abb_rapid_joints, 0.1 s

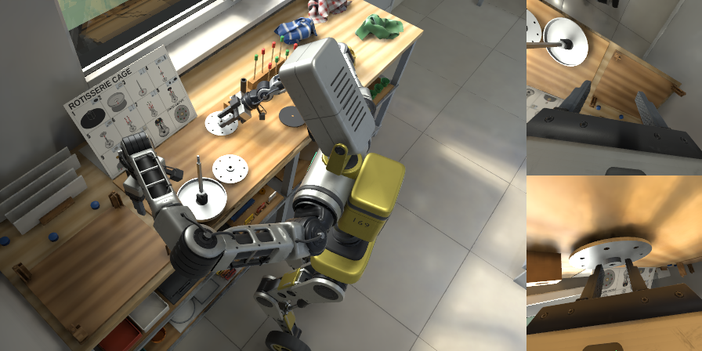R joints 81 64 -115 93 -81 7 -17, 540 -278 42, 63 44 -64, -57 82 0, 38. L joints 134 46 -125 92 119 -89 37, 456 266 305, 0 0 -100, 0 100 0, 80. Torso joints 410. Base. Camera -8 722 1276, 19 -55 -81, -91 -42 7
T_ROB_R: MoveAbsJ [81.4,63.8,-115.4,93.2,-80.6,7.4,-17.5], vmax, fine, tool0;
T_ROB_R: g_MoveTo 38.0;
T_ROB_L: MoveAbsJ [134.1,45.8,-124.7,92.1,119.0,-89.1,36.8], vmax, fine, tool0;
T_ROB_L: g_MoveTo 80.0;
Set_torso [410.0];
Set_base [0.0,0.0,0.0];

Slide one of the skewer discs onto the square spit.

T_ROB_R: MoveAbsJ [81.6,64.0,-115.6,93.4,-80.8,7.3,-17.2], vmax, fine, tool0;
T_ROB_R: g_MoveTo 0.0;
